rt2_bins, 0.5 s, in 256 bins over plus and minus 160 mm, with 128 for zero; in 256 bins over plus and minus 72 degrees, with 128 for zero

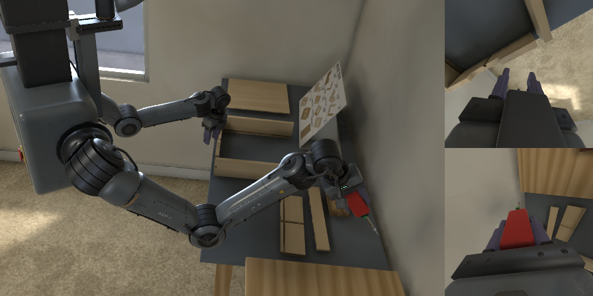R 657 -485 393, 58 -19 -79, -71 36 -61, 46. L 619 234 123, -5 10 -99, -96 -29 2, 40. Base. Camera -126 -1010 1192, 43 67 -61, 87 -49 8

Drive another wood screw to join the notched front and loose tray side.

0 128 128 128 128 128 128 157 128 128 128 128 128 128 146 124 122 128
